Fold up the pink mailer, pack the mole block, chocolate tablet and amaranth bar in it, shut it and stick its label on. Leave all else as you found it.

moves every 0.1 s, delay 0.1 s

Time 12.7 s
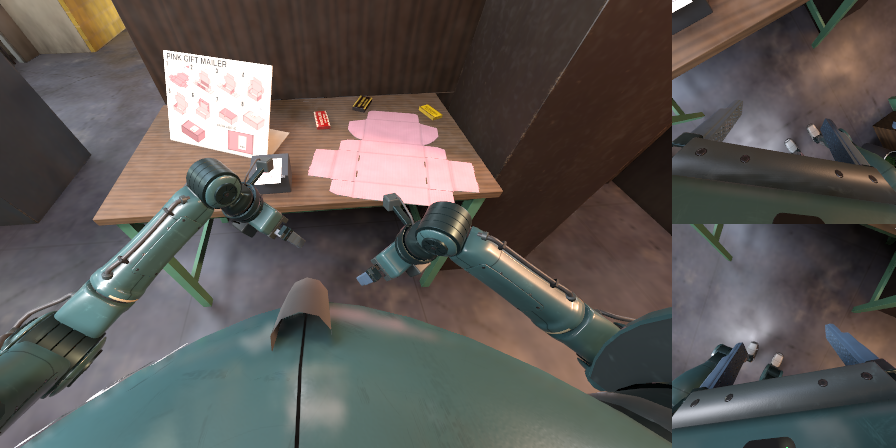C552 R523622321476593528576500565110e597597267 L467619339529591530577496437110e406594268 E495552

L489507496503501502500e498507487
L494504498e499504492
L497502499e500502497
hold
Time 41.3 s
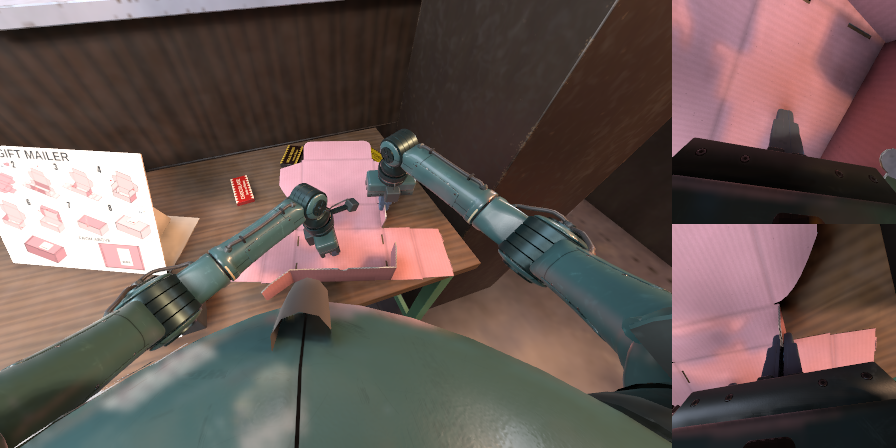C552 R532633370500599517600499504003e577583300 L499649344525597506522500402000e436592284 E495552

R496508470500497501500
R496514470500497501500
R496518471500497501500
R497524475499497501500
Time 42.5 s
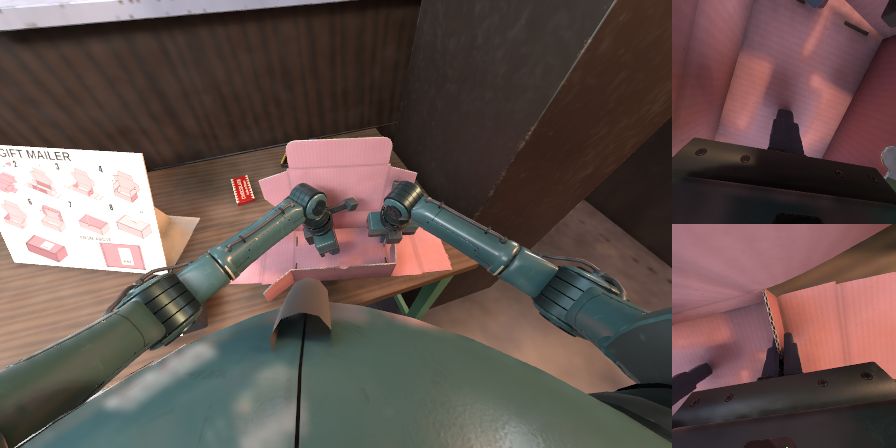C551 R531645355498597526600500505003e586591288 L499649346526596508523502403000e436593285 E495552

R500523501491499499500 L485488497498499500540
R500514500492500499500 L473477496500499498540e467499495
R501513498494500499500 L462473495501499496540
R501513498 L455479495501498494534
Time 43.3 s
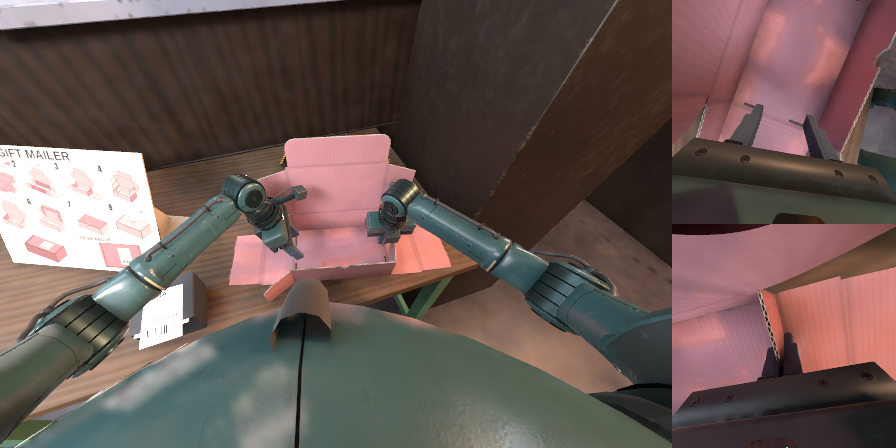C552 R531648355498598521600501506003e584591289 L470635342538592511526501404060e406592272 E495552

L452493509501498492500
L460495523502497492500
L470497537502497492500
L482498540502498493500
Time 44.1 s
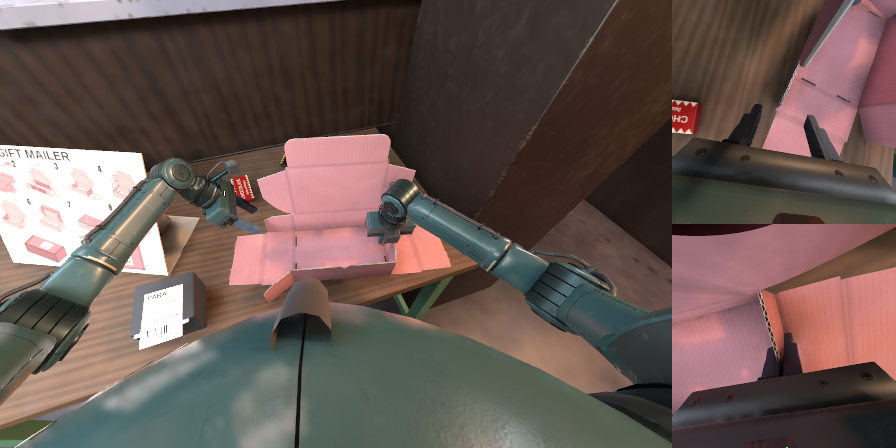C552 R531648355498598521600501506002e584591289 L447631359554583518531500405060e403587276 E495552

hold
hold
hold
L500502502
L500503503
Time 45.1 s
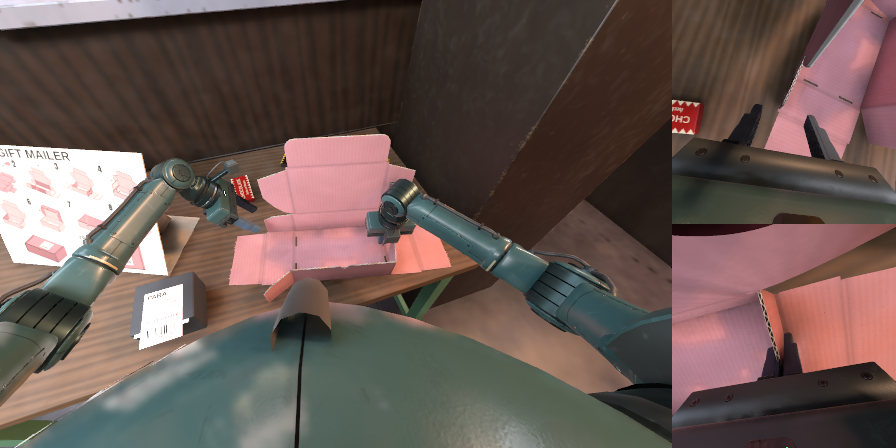C552 R531648355498598521600501506002e584591289 L447632360553583518532501405060e404587276 E495552

L528523493499495501500
L523512488500493502500
L517505486499491502500
L510502489499490502500
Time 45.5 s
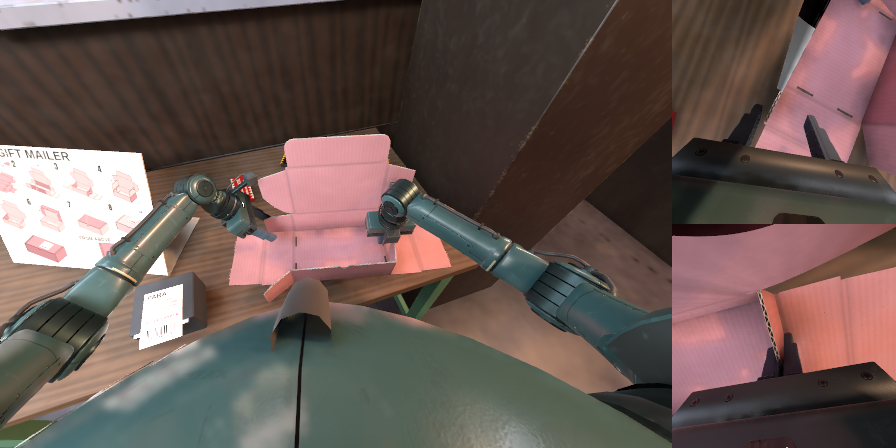C552 R531648355498598521600501506002e584591289 L458639356550584522539501408060e407592272 E495552

L507501491499490502500
L506501491498490502500
L508501491498490502500
L510501492498490503500
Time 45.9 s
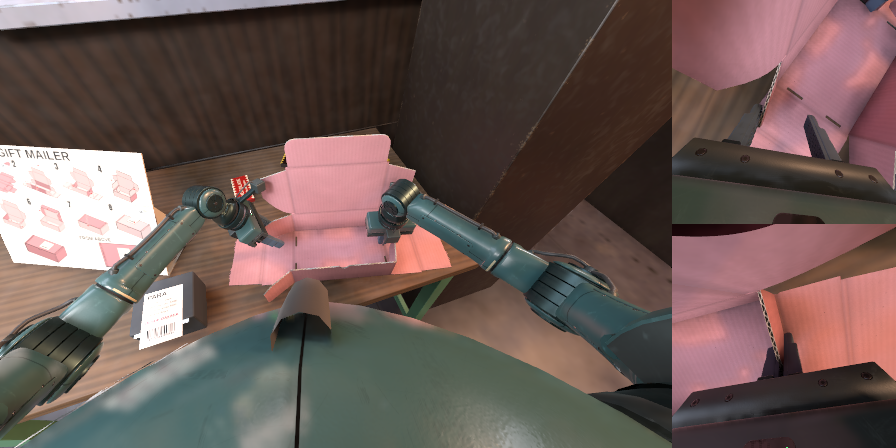C552 R531648355498598521600501506002e584591289 L461639351544586527552500415060e406595268 E495552

L511502493498491502500
L511501493498491502500
L512501493498490502500
L513501495498490502500
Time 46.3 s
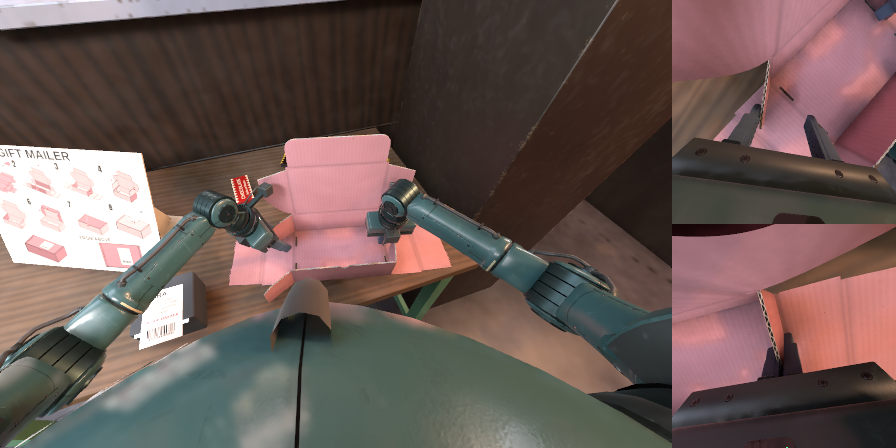C552 R531648355498598521600501506002e584591289 L465639348537588531564500423060e408597266 E495552

L513501497498490501500
L513501497499491501500
L512501498499490501500
L512501499499490501500
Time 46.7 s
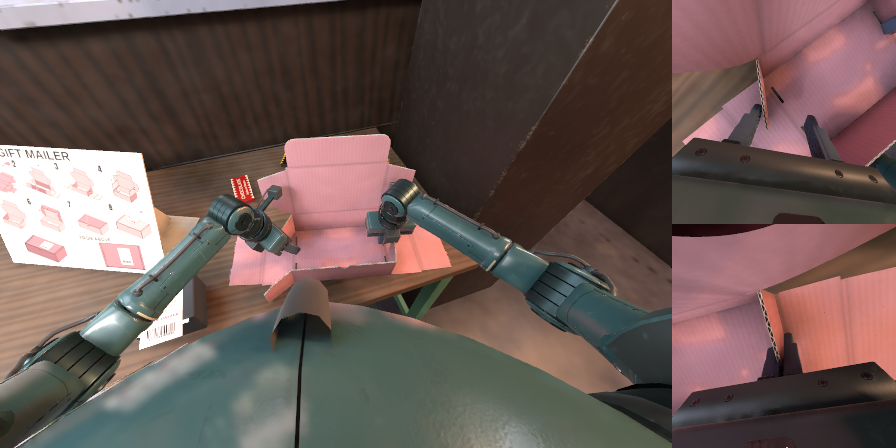C552 R531648355498598521600501506002e584591289 L470639346530589534574500433060e413600265 E495552

L512501500498490501500
L513501501499490501500
L513501502499490501500
L514501503500490500500
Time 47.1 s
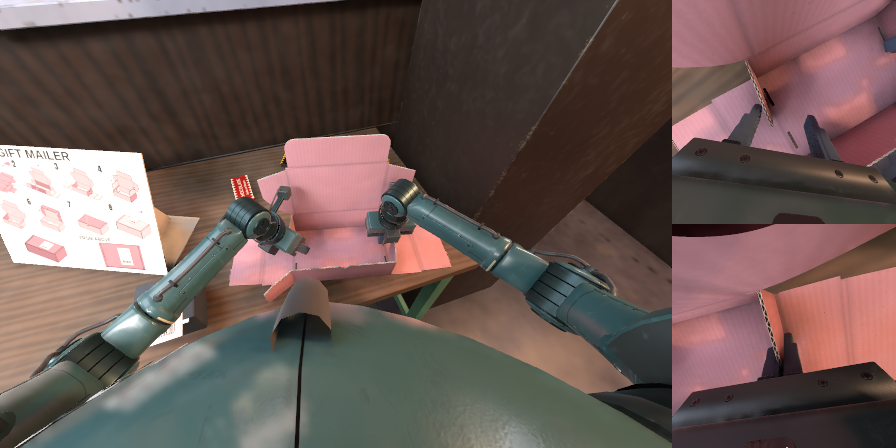C552 R531648355498598521600501506002e584591289 L475639345524590537584500445060e419602266 E495552

L515501504500490500500
L516501505500489500500
L522501510500486500500
L527501518501483500500
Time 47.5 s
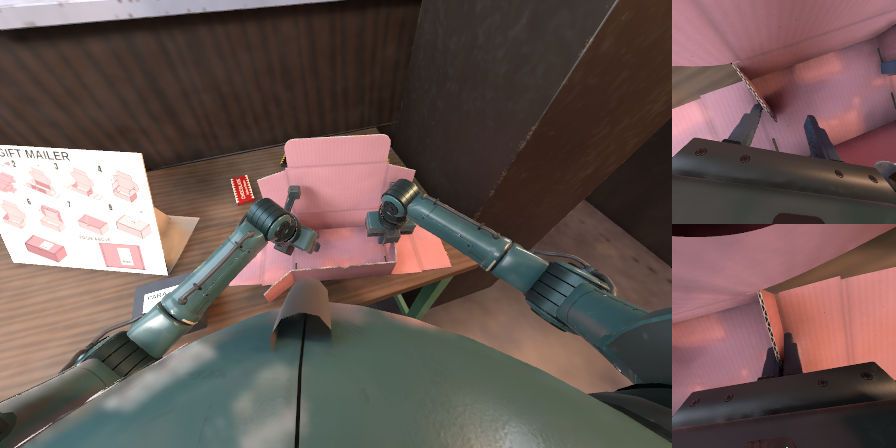C552 R531648355498598521600501506002e584591289 L481639347517590540591500459060e428603268 E495552

L529501527502483499500
L524501531502486499500
L514500522501491500500
L505501509
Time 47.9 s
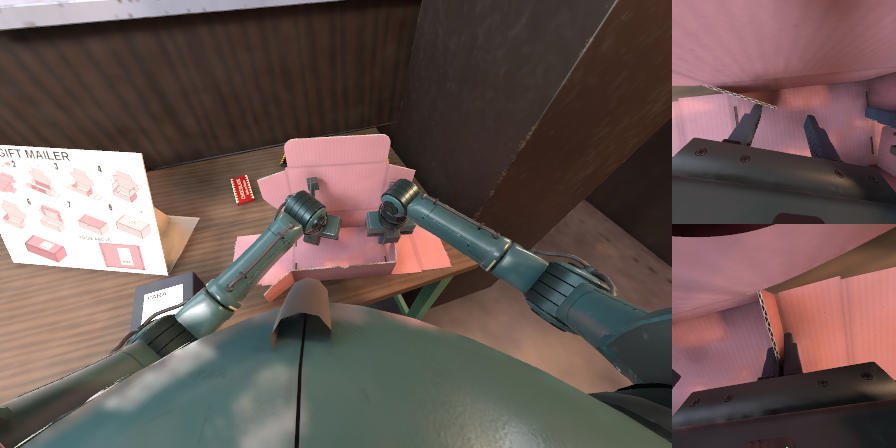C552 R531648355498598521600501506002e584591289 L492639357509589544598500481060e442600275 E495552

hold
hold
L500501501
hold
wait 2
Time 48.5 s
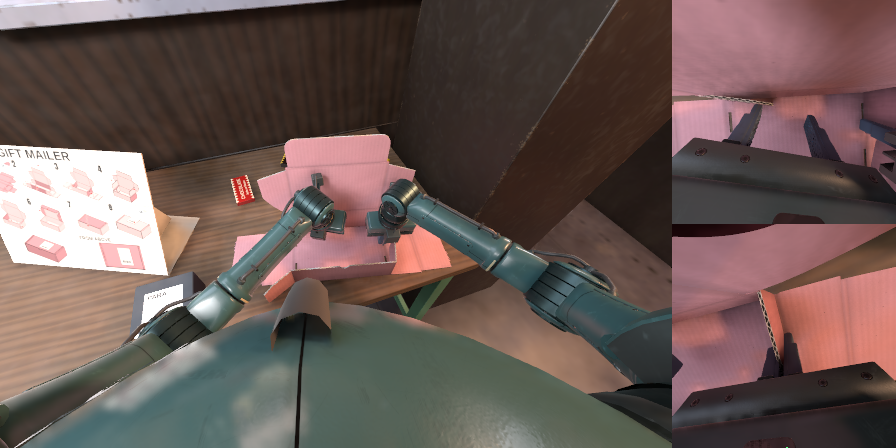C552 R531648355498598521600501506002e584591289 L493639357508589545598500482060e442600275 E495552

hold
L500499501
L500488498
L500475494
L496470488
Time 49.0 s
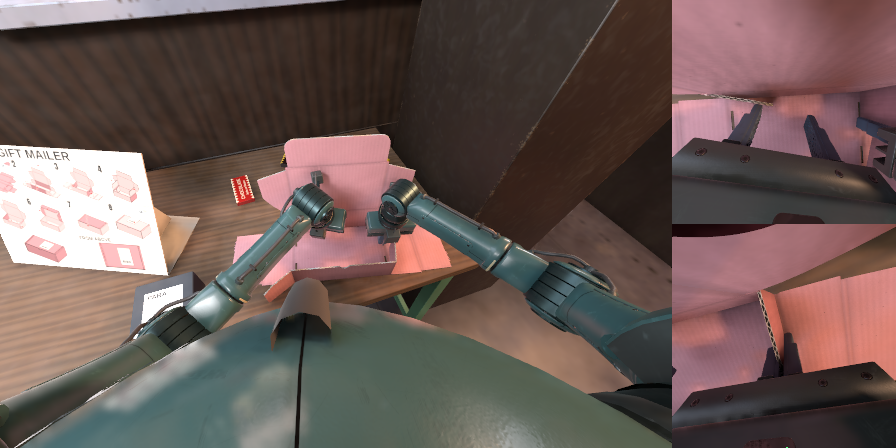C552 R531648355498598521600501506002e584591289 L493634356508589545598500482060e441600275 E495552

L491473483500501500500
L484481478499507500500
L478487474499513500500
L475492470499517501500
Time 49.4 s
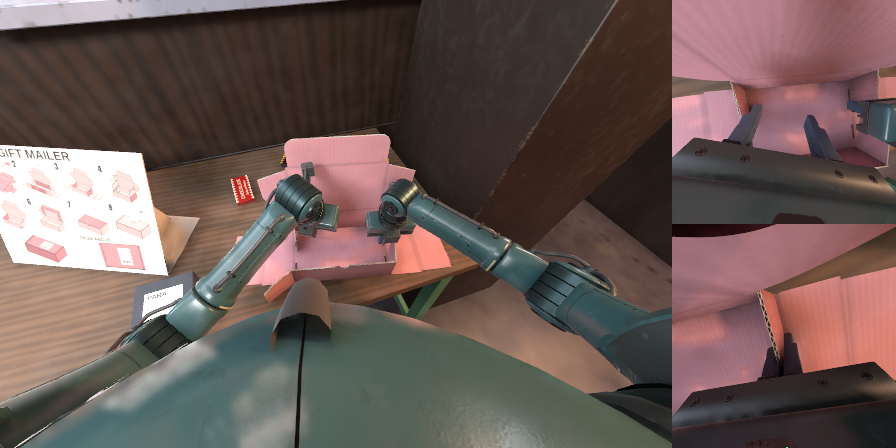C552 R531648355498598521600501506002e584591289 L486624347512589544596500473060e433602270 E495552

L476496469498518501491
L478499468498519501500
L479501468498520500491
L479502467498520500491
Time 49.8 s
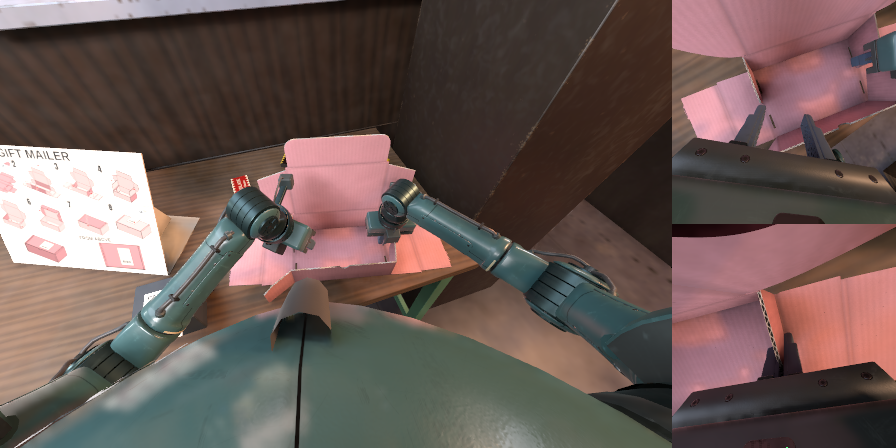C552 R531648355498598521600501506002e584591289 L477622333523590538585501448046e417603262 E495552

L479503467498519500491
L480503467499519501491
L480503467499519501491
L480502467498519500491
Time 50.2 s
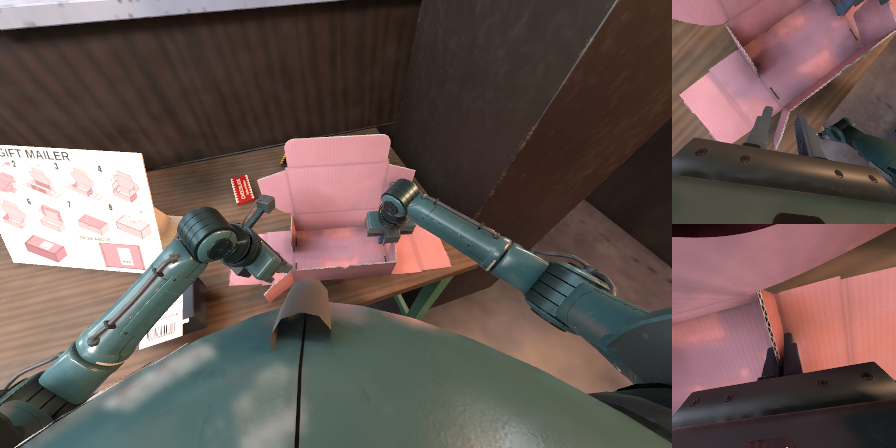C552 R531648355498598521600501506002e584591289 L468623318531590530568501427028e402600251 E495552

L481502469498518500491
L488502481499512500491
L496502493499505500491
L500501500499501500494
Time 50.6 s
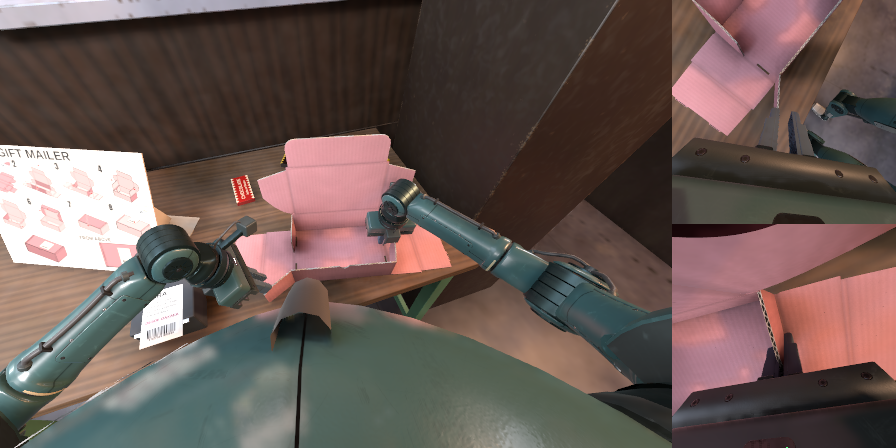C552 R531648355498598521600501506002e584591289 L463623309536590523554500416010e393595245 E495552

L500501502499500500496
L500501502500500500497
L500501502500500500497
L502504500
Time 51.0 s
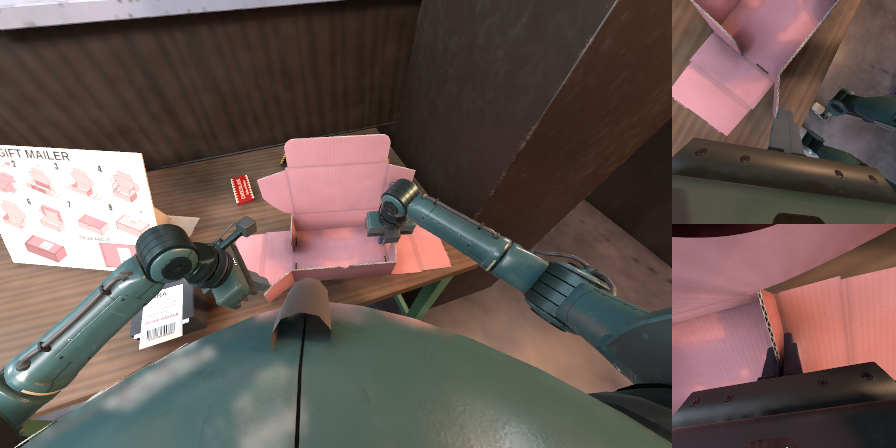C552 R531648355498598521600501506002e584591289 L463623309536590523554500416000e393595245 E495552

L510517496
L518533492500499500540
L513540496500499500540
L501537504500500500540
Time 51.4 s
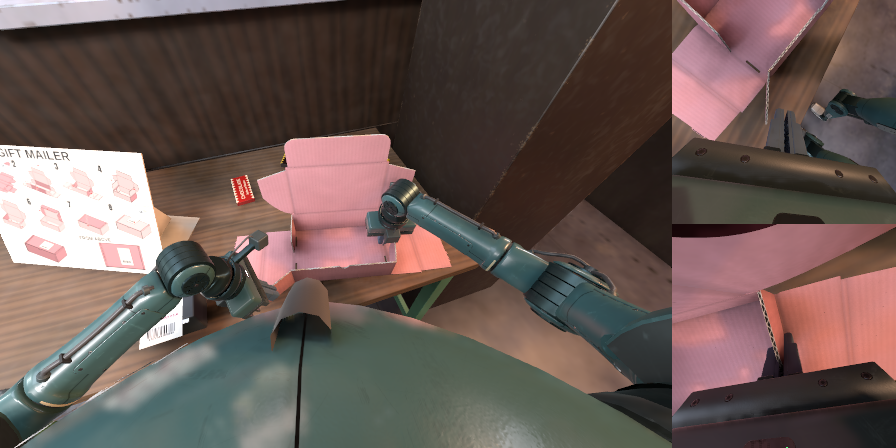C552 R531648355498598521600501506002e583591289 L468634307536590523554500416012e397599241 E495552

L486522516500500500540
L479505527500500500540
L485497535500500500539
L498497538
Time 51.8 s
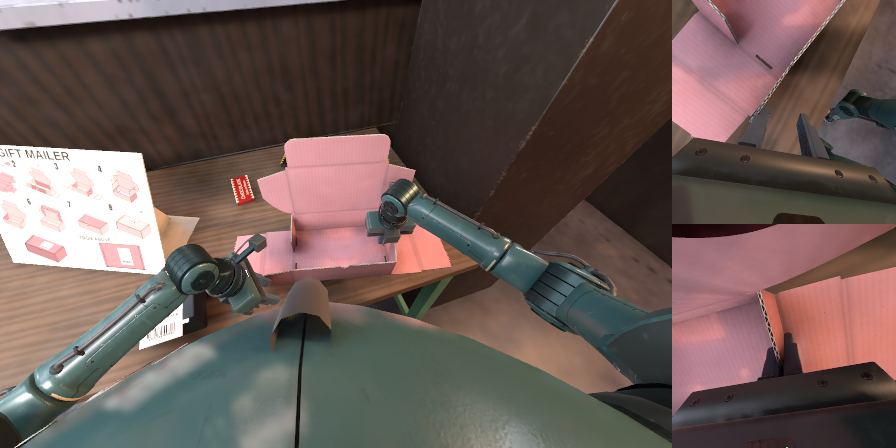C552 R531648355498598521600501506002e584591289 L462639316536590523554500416048e396597245 E495552

L513499536
L524500530500499501506
L532500519
L537500509500500500491
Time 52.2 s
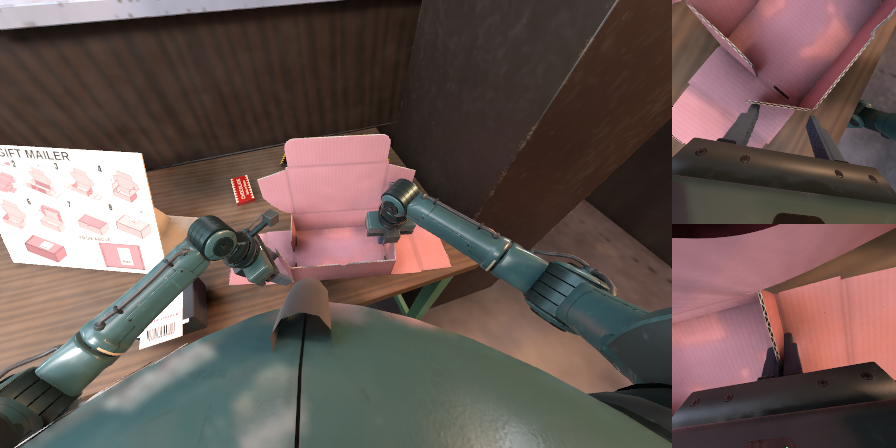C552 R531648355498598521600501506002e584591289 L470638328535591523555500416063e406600257 E495552

L539501504
L538501502500500500491
L530501498
L522500494500500500491
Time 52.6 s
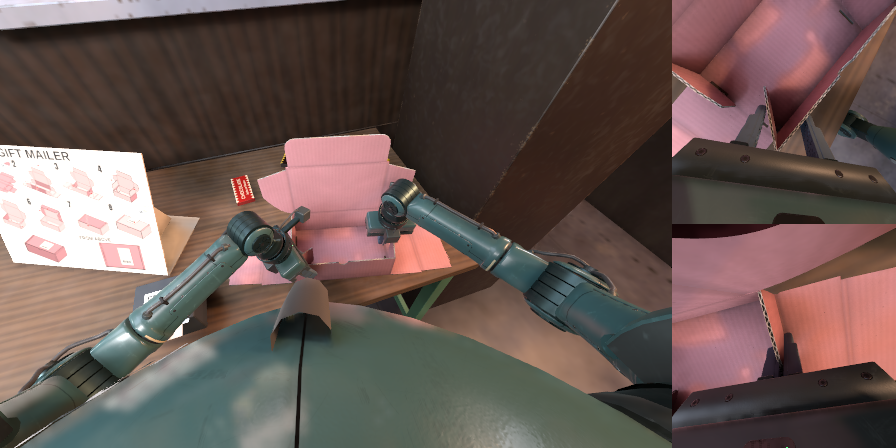C552 R531648355498598521600501506002e584591289 L485639328535591523555500416049e416603261 E495552

L511501494
L504501498500500500491
hold
L499501502500500500493
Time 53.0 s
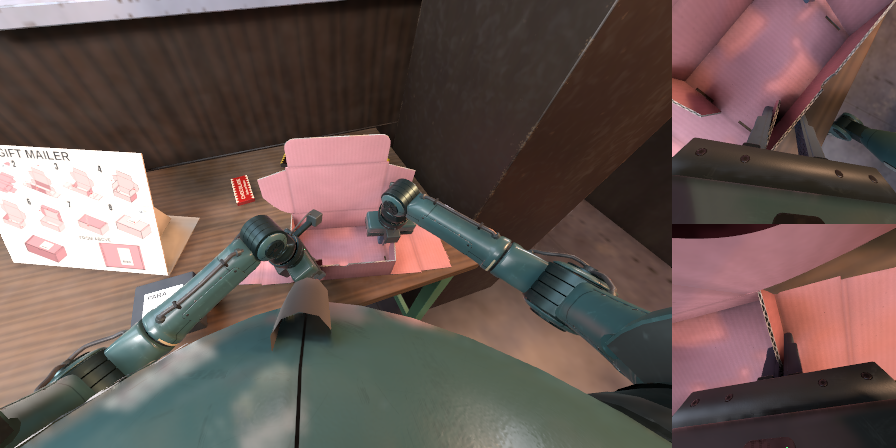C552 R531648355498598521600501506002e584591289 L488638327535591523554500416032e417603261 E495552

hold
hold
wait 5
L500499502500500500506
L500489502
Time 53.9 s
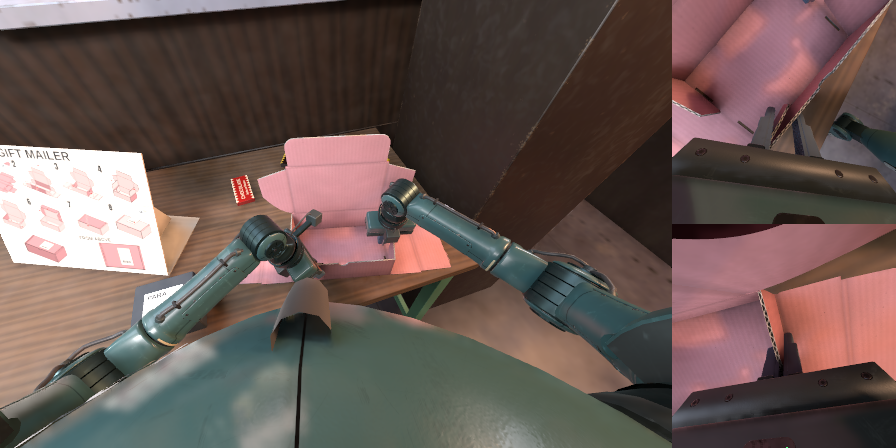C552 R531648355498598521600501506002e583591289 L488638327535591523554500416026e417603261 E495552

L500477502
L499470502
L495470502500499500500
L481479505500496500500
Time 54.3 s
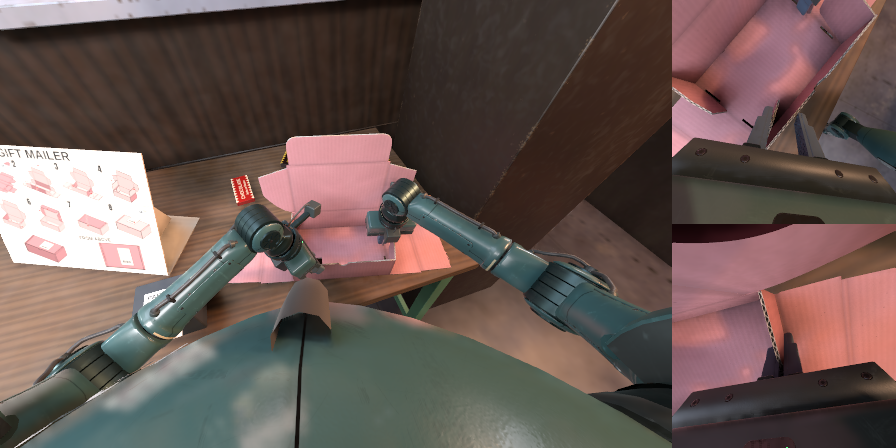C552 R531648355498598520600501506003e583591289 L488629327535590524554501416032e416601264 E495552

L466490508500492500500
L461496509501487501500
L464497509502484501500
L467498509502482501500
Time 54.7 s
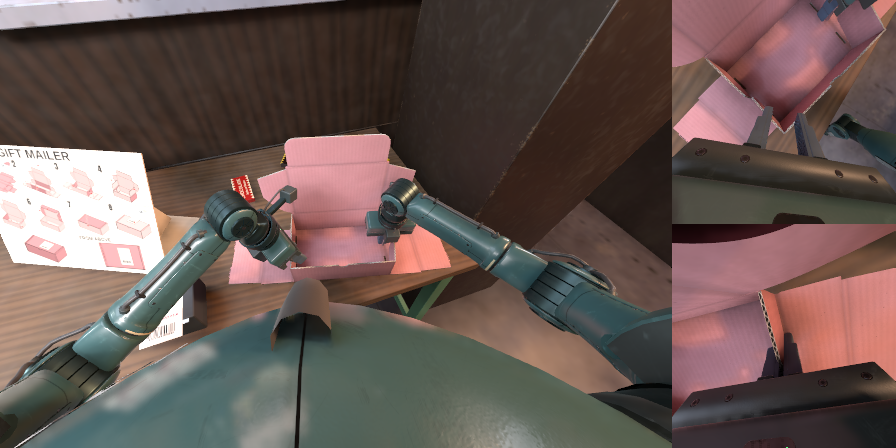C552 R531648355498598520600501506003e584591289 L474624329531590530566502425032e409600261 E495552

L466499509502481501491
L466501510502482502500
L467502511502482502500
L468503512502482502491
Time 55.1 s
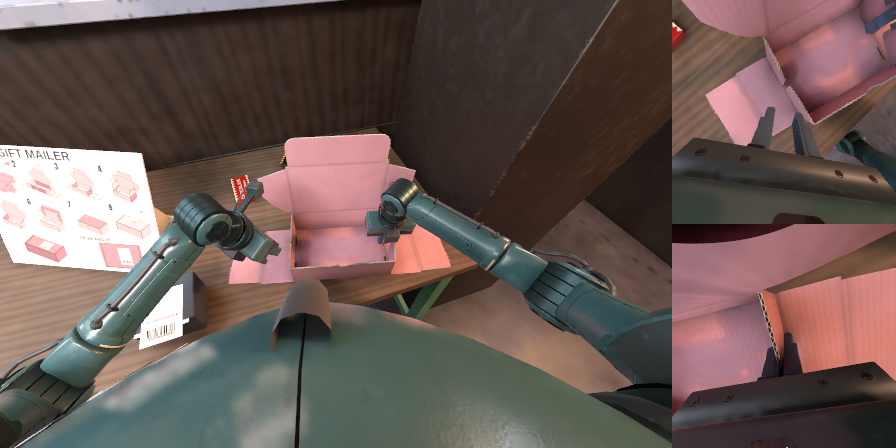C552 R531648355498598520600501506003e583591289 L460623333520590539583506444023e404599256 E495552

L468504511502481501500
L467504511502481501494
L467504512502482502500
L468506512502482502497
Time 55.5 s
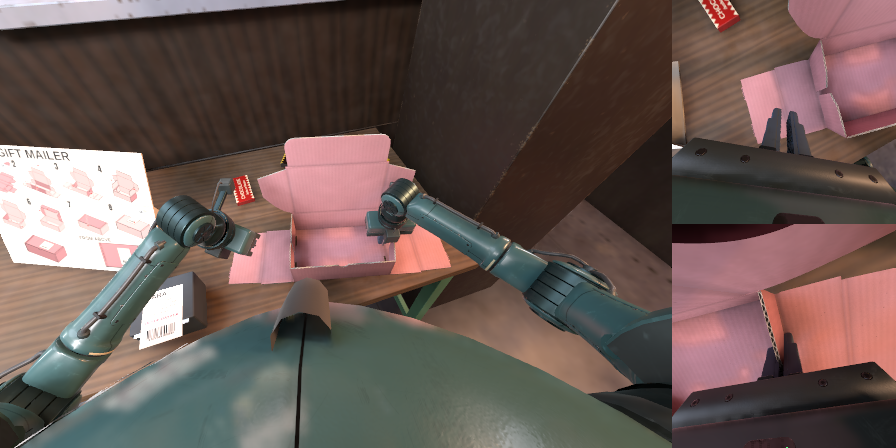C552 R531648355498598520600501506003e583591289 L446624337507589546595508469007e403600253 E495552

L469509511502482502500
L472514510502482501500
L475519509502482501500
L478523508503481502500
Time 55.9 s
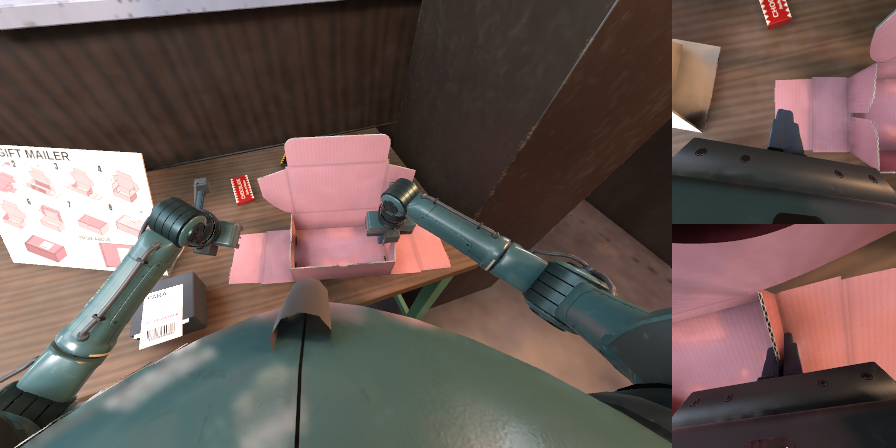C552 R531648355498598520600501506003e583591289 L433629341493587548599510495000e404601250 E495552

L481524508503483502500
L490516505501490501500
L496506502
L500501501500499500500
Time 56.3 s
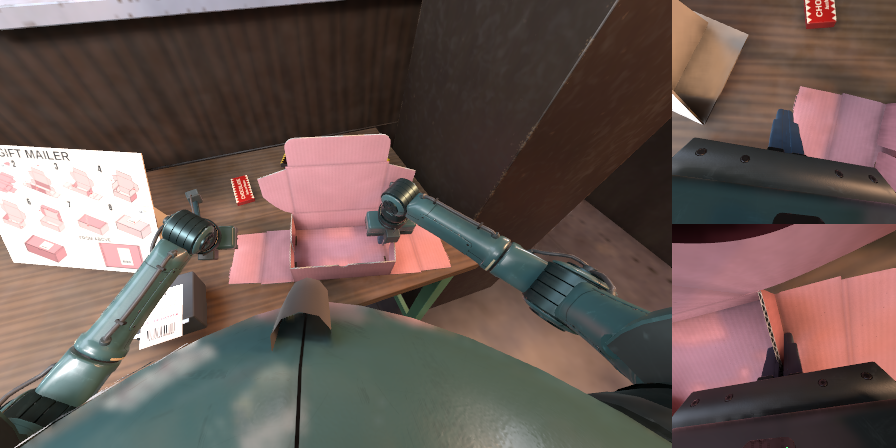C552 R531648355498598520600501506003e583591289 L427636343482586548598512515000e407603249 E495552

hold
hold
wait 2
L501500501
hold
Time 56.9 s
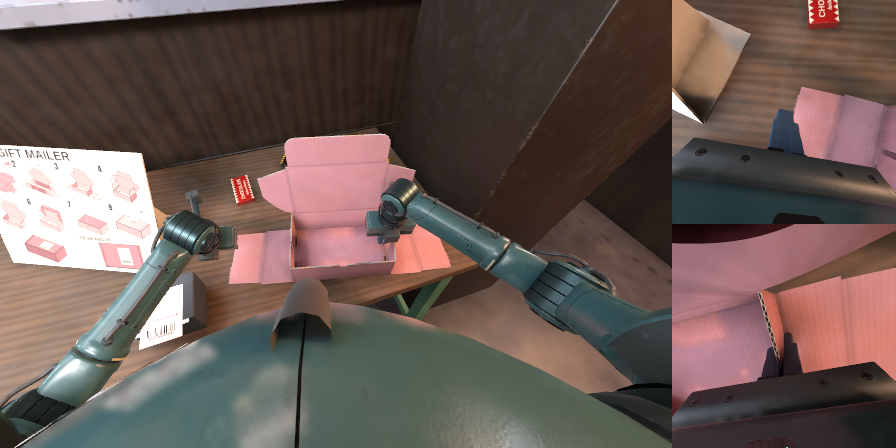C552 R531648355498598520600501506003e583591289 L427636343482586548598512516000e407603249 E495552

hold
hold
R502513497497500499505 L500514502
L499526503
L499526502
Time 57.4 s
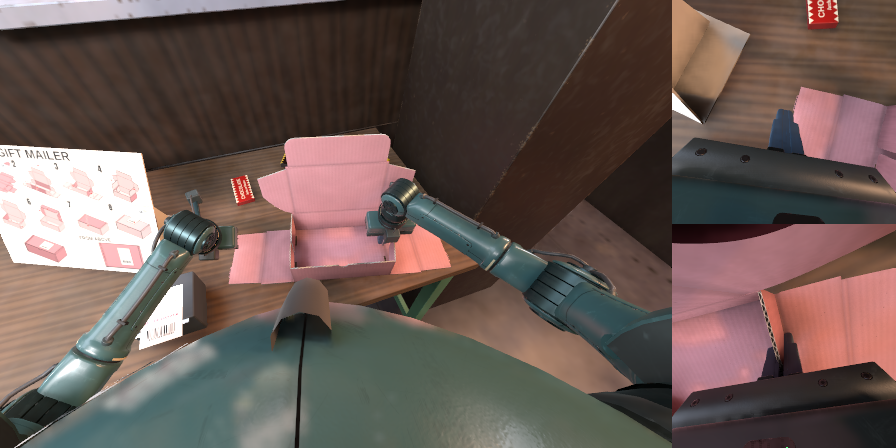C552 R531648355498598520600501506003e583591289 L427639343482586548598512516000e408604249 E495552

L499517502
L500512501
L500511501
L500512501
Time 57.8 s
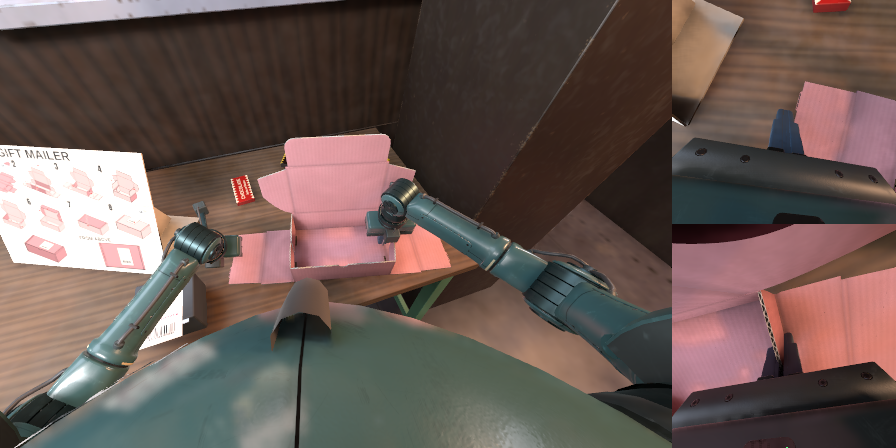C552 R531648355498598520600501506003e583591289 L427646344482586548598512516000e409604248 E495552

L501512501
L505508502500501500500
L509504502
L513504503
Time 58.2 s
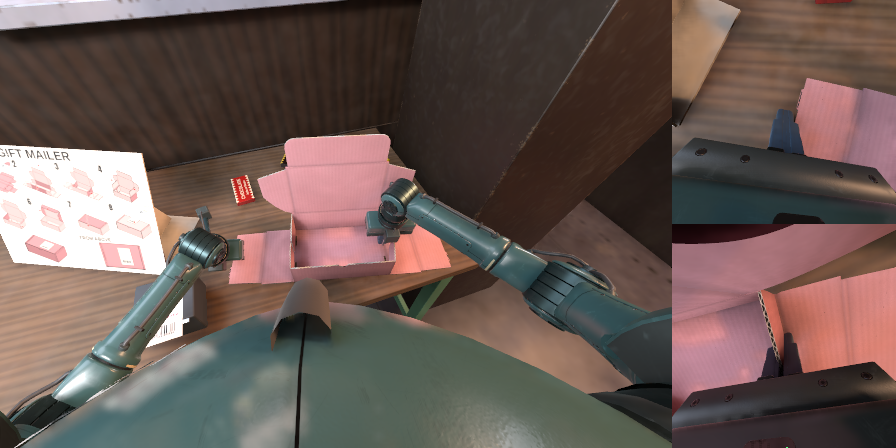C552 R531648355498598520600501506003e583591289 L427649344481585549598512515000e410605248 E495552

L515504503
hold
L510503502
L510495502
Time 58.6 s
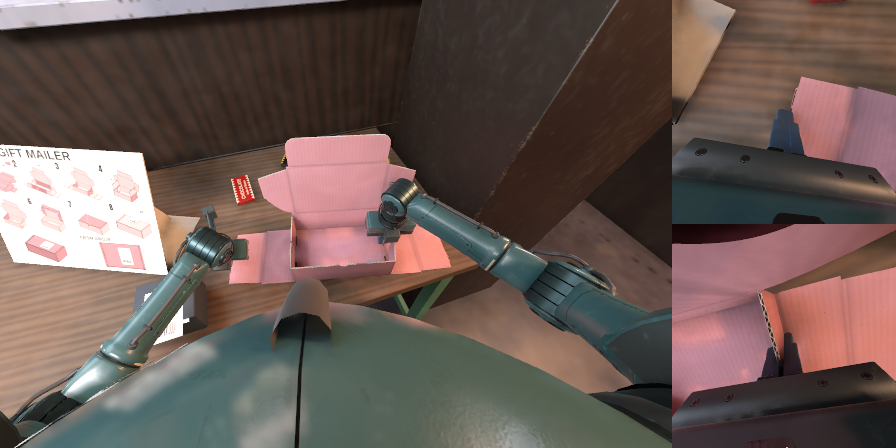C552 R531648355498598520600501506003e584591289 L429649344480585548598514516000e411605249 E495552

L511486502
L512479502
L514478502500501498500
L517479502
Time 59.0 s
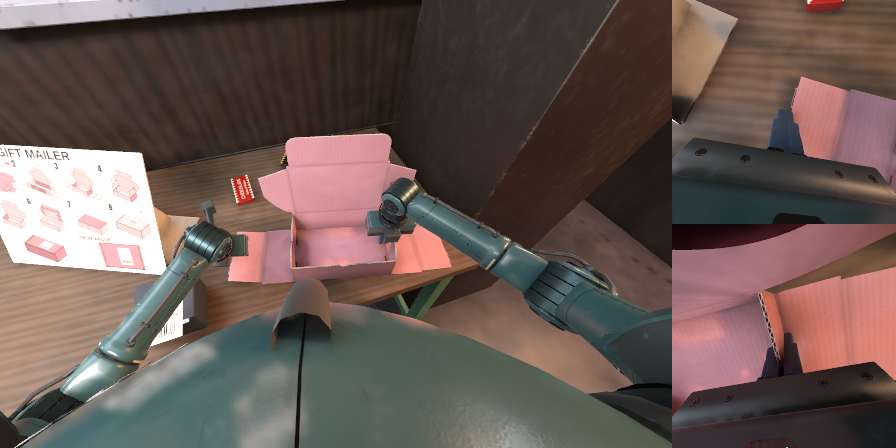C552 R531648355499598520600500505003e584591289 L430643344480585548598514516000e411605250 E495552

L516484502
L503500501
L489517500
L487523500
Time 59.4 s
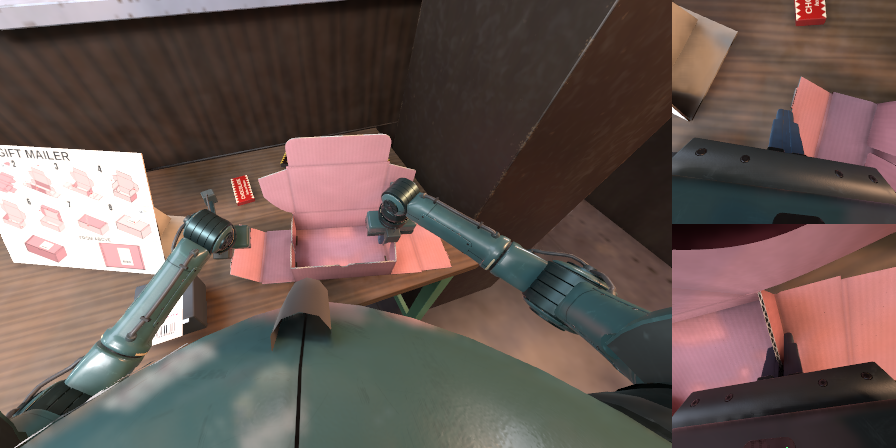C552 R531648355498598520600500506003e583591289 L432639344481586548598513515000e411605250 E495552

L492519500
R501513497 L495513501
L495511501
L496509500
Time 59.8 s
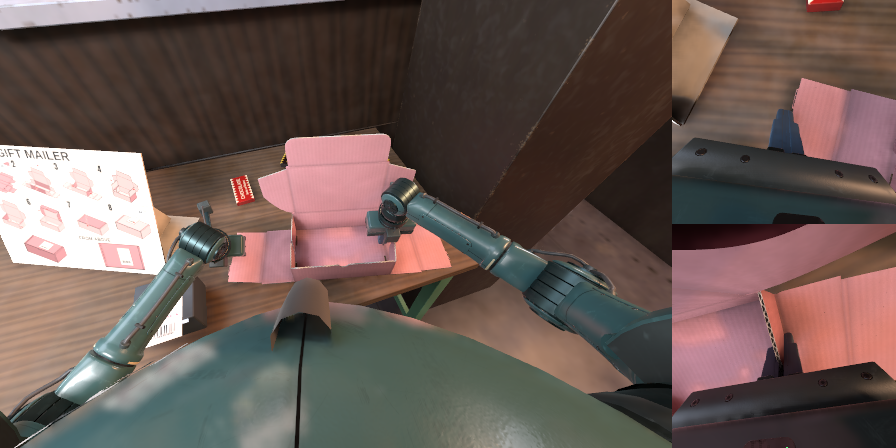C552 R531648355498598520600500506003e583591289 L428646344482586548598512515000e410605248 E495552

L497509500
L498506501
hold
hold
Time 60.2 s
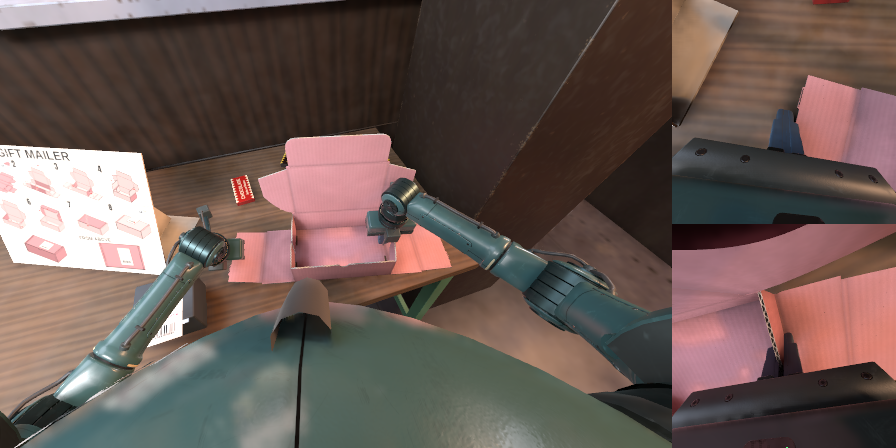C552 R531648355498598520600500505003e583591289 L427649344482586548598512515000e410605248 E495552

hold
L506500502
L511498502
L512491503498500499500
L512484503495502497500
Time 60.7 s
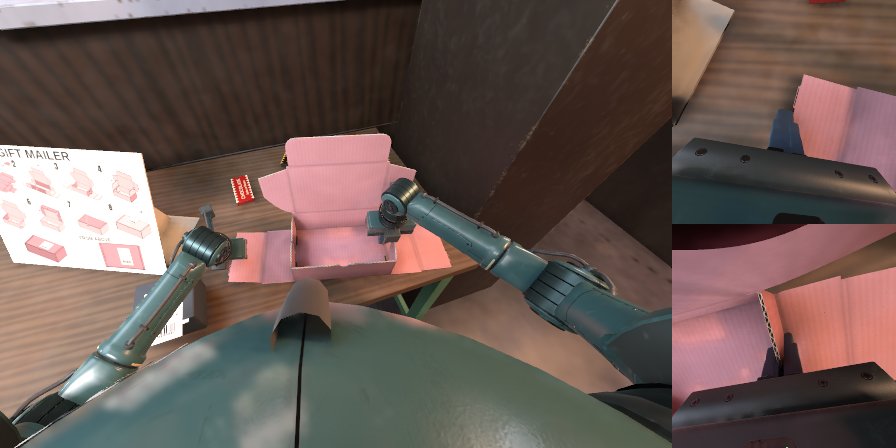C552 R531648355498598520600500505003e583591289 L429648344481586548598513515000e411605249 E495552

L515483503494504493500
L517487503494505489500
L518493503494506487500
L520498504495506486500
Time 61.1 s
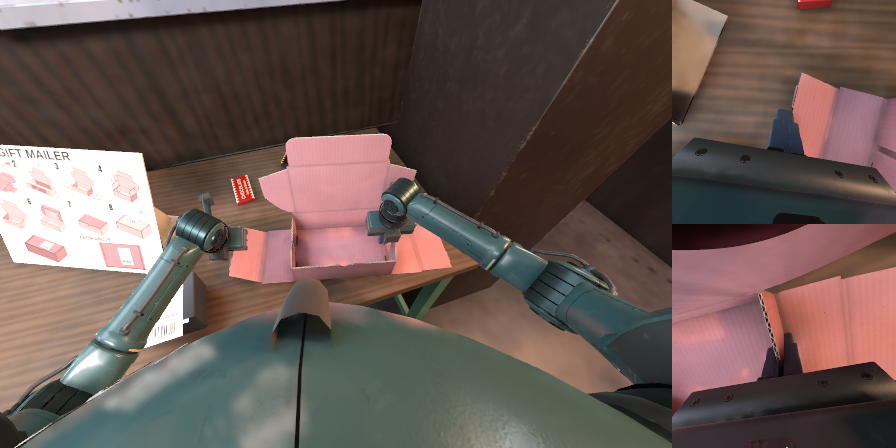C552 R531648355499598520600500505003e584591289 L433641345492591542599504510000e411604253 E495552

L522503504495506485500
L524507503495506485540
L521509501496505489540
L512508501498503496540
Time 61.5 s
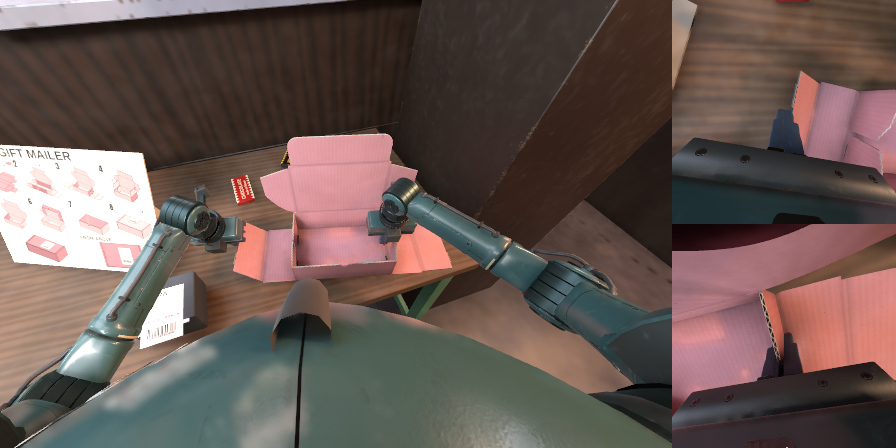C552 R532648355499598520600500505003e584591289 L439640346512592537599485503007e411603256 E495552

L505507501499501499540
L503508500498501500534
hold
L502509500499500501500
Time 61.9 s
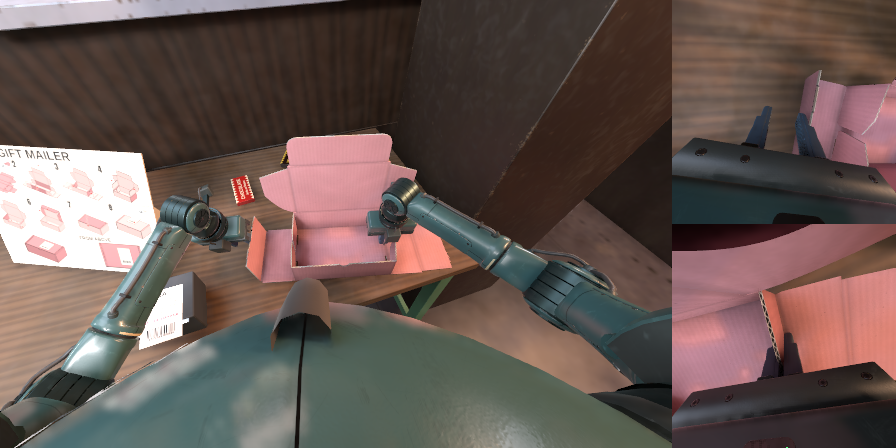C552 R531648355499598520600500505003e583591290 L440639346515592536598483502043e411603256 E495552

hold
L505507500
L512498501
L521488503
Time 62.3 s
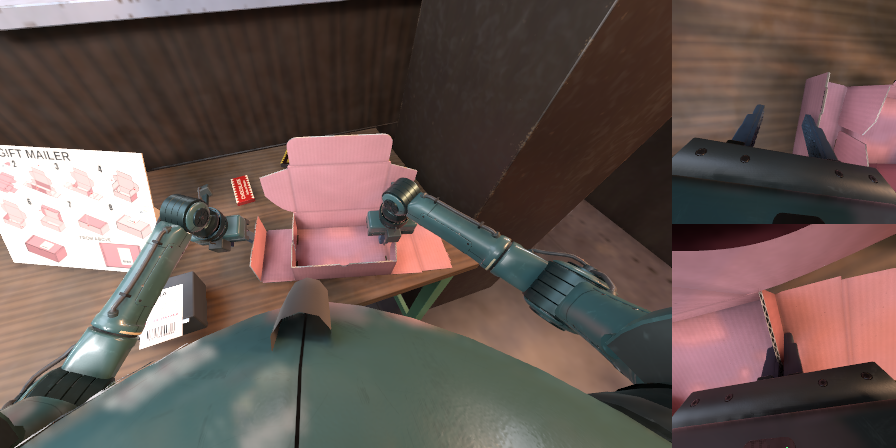C552 R532648355499598520600500505003e584591289 L440639346515592536599483503054e412603257 E495552

L528480504
L527478504
L530481504500500501500
L532485504500499502500
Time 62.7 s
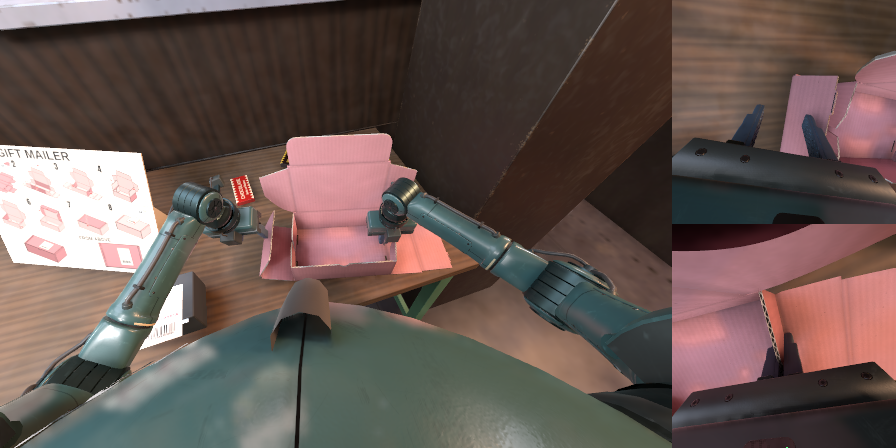C552 R532648355499598520600500505003e583591289 L450631347514593535599484502054e417603262 E495552

L535490504500499503500
L535495504500499503500
L535501504500499503500
L532505504499499503500
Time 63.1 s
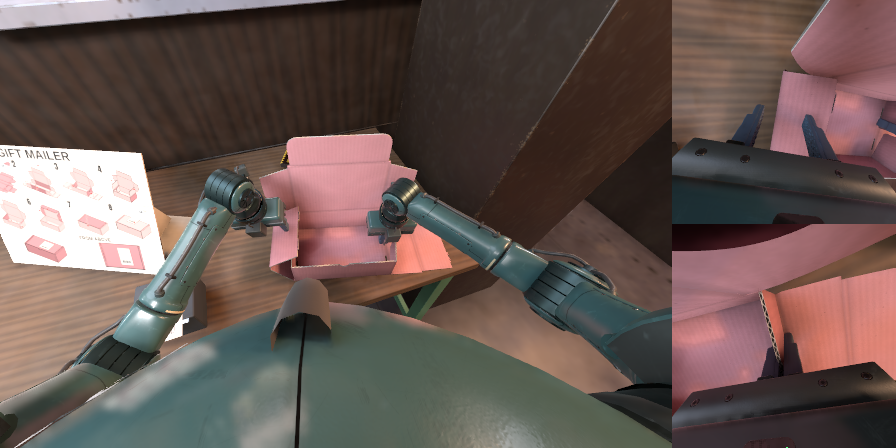C552 R532648355499598520600500505003e583591289 L465627348510593535599488504054e427603268 E495552

L520505502
hold
hold
L504509496501499503500
